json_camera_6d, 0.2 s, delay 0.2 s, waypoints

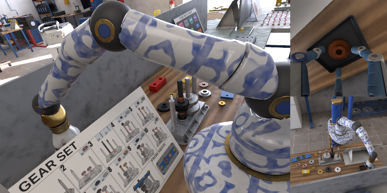R -251 226 658, 17 82 55, -97 2 26, 77, tips 0 -48 146, 39 23 147, -41 23 147. Base. Camera 555, -17 -83 -54
{"arm": {"position": [-0.251, 0.226, 0.658], "rotation": [-0.197, 0.571, -0.797, -0.966, 0.024, 0.256], "gripper": 0.077, "thumb": [0.000, -0.048, 0.146], "index": [0.039, 0.023, 0.147], "middle": [-0.041, 0.023, 0.147]}, "base": [0.000, 0.000, 0.000]}

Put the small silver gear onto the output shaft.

{"arm": {"position": [-0.250, 0.172, 0.656], "rotation": [-0.186, 0.564, -0.804, -0.968, 0.033, 0.248], "gripper": 0.084, "thumb": [0.000, -0.051, 0.146], "index": [0.043, 0.025, 0.146], "middle": [-0.044, 0.026, 0.147]}, "base": [0.000, 0.000, 0.000]}
